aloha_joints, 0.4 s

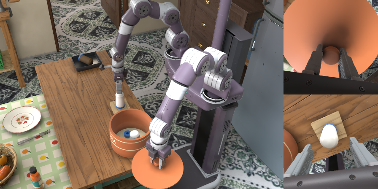R joints 5 22 34 104 -1 19 -168, 399 -219 176, 1 -1 -100, -28 -96 1, 79. L joints 24 32 20 91 0 37 0, 445 360 216, -1 0 -100, -41 91 0, 35. Torso joints 813. Base. Camera 846 1042 1290, -32 -68 -66, -91 42 1
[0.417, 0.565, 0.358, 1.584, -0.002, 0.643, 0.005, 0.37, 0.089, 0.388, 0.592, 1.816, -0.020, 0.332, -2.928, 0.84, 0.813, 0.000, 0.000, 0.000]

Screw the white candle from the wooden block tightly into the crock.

[0.418, 0.561, 0.356, 1.586, -0.001, 0.647, 0.004, 0.00, 0.075, 0.395, 0.585, 1.809, 0.010, 0.356, -2.962, 0.84, 0.813, 0.000, 0.000, 0.000]
